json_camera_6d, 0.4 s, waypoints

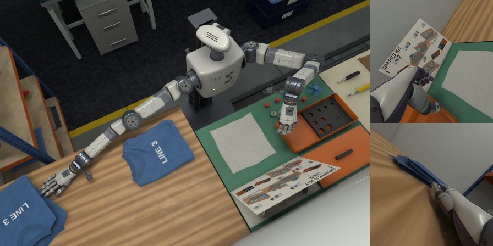R -666 356 1455, -37 65 66, -69 28 -67, 31, tips 56 104 74, 27 144 97, 4 155 100, -18 145 98, -40 122 85. L 467 8 1315, 4 43 90, 13 -90 42, 60, tips 15 -9 124, 21 -84 126, 4 -84 125, -12 -84 122, -27 -87 110. Base. Camera 2201, -4 -42 -91
{"right": {"position": [-0.666, 0.356, 1.455], "rotation": [0.618, 0.705, -0.348, -0.692, 0.277, -0.667], "gripper": 0.031, "thumb": [0.056, 0.104, 0.074], "index": [0.027, 0.144, 0.097], "middle": [0.004, 0.155, 0.100], "ring": [-0.018, 0.145, 0.098], "little": [-0.040, 0.122, 0.085]}, "left": {"position": [0.467, 0.008, 1.315], "rotation": [-0.991, -0.097, 0.093, 0.127, -0.899, 0.418], "gripper": 0.060, "thumb": [0.015, -0.009, 0.124], "index": [0.021, -0.084, 0.126], "middle": [0.004, -0.084, 0.125], "ring": [-0.012, -0.084, 0.122], "little": [-0.027, -0.087, 0.110]}, "base": [0.000, 0.000, 0.000]}

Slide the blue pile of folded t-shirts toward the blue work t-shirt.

{"right": {"position": [-0.658, 0.350, 1.457], "rotation": [0.623, 0.701, -0.347, -0.691, 0.284, -0.665], "gripper": 0.030, "thumb": [0.056, 0.104, 0.074], "index": [0.027, 0.144, 0.096], "middle": [0.005, 0.151, 0.105], "ring": [-0.018, 0.145, 0.098], "little": [-0.040, 0.123, 0.086]}, "left": {"position": [0.467, 0.008, 1.315], "rotation": [-0.991, -0.097, 0.093, 0.127, -0.899, 0.418], "gripper": 0.060, "thumb": [0.015, -0.009, 0.124], "index": [0.021, -0.084, 0.126], "middle": [0.004, -0.084, 0.125], "ring": [-0.012, -0.085, 0.122], "little": [-0.027, -0.087, 0.110]}, "base": [0.000, 0.000, 0.000]}
